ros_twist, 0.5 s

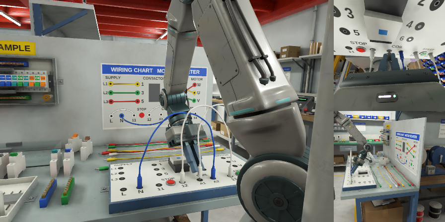R 318 -28 58, -58 -5 -82, 9 -100 0, 10. Base. Camera -118 289 292, 88 -45 -14, -45 -89 2

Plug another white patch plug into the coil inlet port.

twist: {linear: {x: 0.000, y: 0.000, z: 0.000}, angular: {x: 0.00, y: 0.00, z: 0.00}}
gripper: {position: 0.025}
cmd_vel: {linear: {x: 0.000, y: 0.000}, angular: {z: 0.000}}
